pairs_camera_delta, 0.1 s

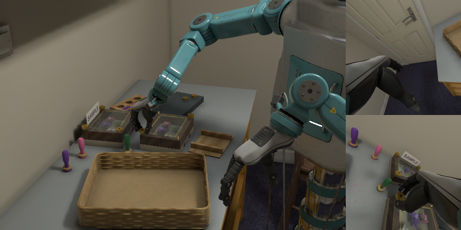R -107 50 1518, 0 91 42, -75 -28 60, 26, tips 15 27 124, 25 68 125, 7 68 125. L 153 148 849, 1 91 42, 90 -18 39, 96, tips 15 12 123, 21 -106 124, 4 -106 125. Base. Camera 1547, -1 -91 -42

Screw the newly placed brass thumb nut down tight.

R: position x=+0 y=+0 z=+1 rotation rx=-0.3 ry=-25.2 rz=-12.2 grip=-4 thumb thumb_x=+1 thumb_y=+4 thumb_z=+1 index index_x=-1 index_y=-5 index_z=+0 middle middle_x=+0 middle_y=-4 middle_z=+1 | L: position x=+0 y=+0 z=+0 | base forward=+0 left=+0 turn_left=+0.0
